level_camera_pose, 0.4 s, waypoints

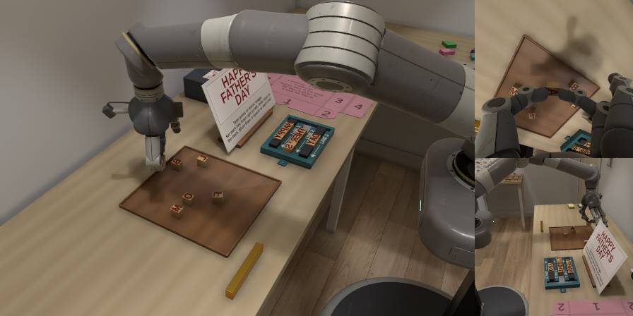R -180 601 749, -1 100 7, -3 -7 100, 16, tips 0 -22 158, 30 106 171, 0 18 160, -30 106 170. Camera 697, 0 63 78, 100 0 0
R455650437499600507497493600016t500500500i500500500m500500500r500500500

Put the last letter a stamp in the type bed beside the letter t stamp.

R480637438495599512464487592001t500503499i500499501m500496498r500499500
